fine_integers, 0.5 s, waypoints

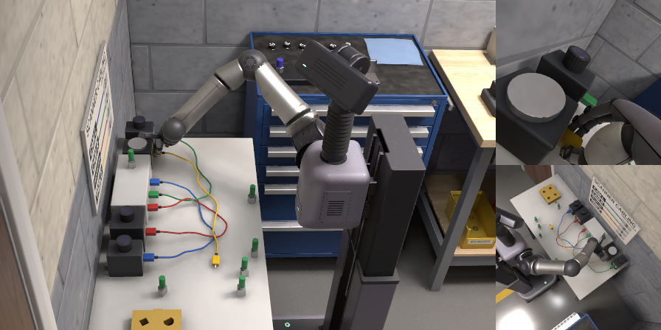R 523 -354 51, 29 -1 -96, -4 -100 0, 14, tips 12 28 103, 20 54 105, 7 54 104, -9 36 46. Base. Camera 394 1214 1311, -8 -76 -64, -100 6 5
52347,-35435,5086,30998,-599,4612,1394,1210,2756,10338,2040,5391,10488,655,5431,10430,-896,3630,4647,0,0,0

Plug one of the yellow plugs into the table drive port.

52479,-35459,5679,30948,-672,4723,1876,1182,2404,10362,2008,5682,10495,668,5725,10457,-897,3536,4731,-25,-18,-3
